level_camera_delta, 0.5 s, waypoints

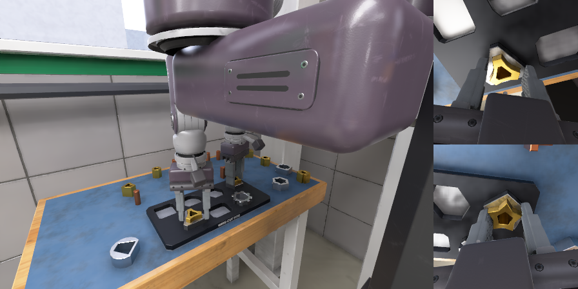R 55 292 581, 0 100 0, 61 0 79, 41. L -57 294 403, 0 100 -1, 100 0 9, 48. Base. Camera 1134, 0 29 96, 100 1 0

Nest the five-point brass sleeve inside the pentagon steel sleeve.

R500501500500500500513 L500500500501500501516 B499500500
